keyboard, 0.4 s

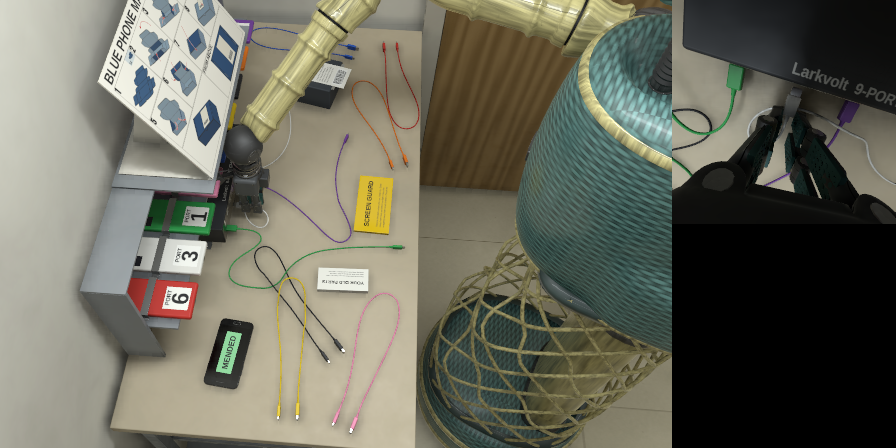R -208 1355 898, -2 100 1, 8 0 100, 15. Base. Camera 1396, 0 85 52, 100 0 0

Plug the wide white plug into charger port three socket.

> a10 w1 x7
